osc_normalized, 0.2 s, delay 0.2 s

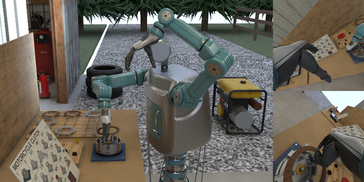R 433 121 117, 0 0 -100, 29 96 0, 6, tips 18 31 106, 18 62 108, 7 43 69. L 325 306 496, 0 0 -100, -100 0 0, 96, tips 15 12 123, 21 -106 124, 4 -106 125. Base. Camera 777 1563 776, -31 -91 -28, -95 33 0

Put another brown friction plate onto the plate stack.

[0.000, 0.005, -0.029, 0.055, 0.011, -0.001, 0.92, 0.000, 0.000, 0.000, 0.000, 0.000, 0.000, 0.000, 0.000, -0.006, 0.000, 0.000, 0.000, 0.000, 0.000, 0.000, -1.00, 0.000, 0.000, 0.000, 0.000, 0.000, 0.000, 0.000, 0.000, 0.000, 0.000, 0.000, 0.000]
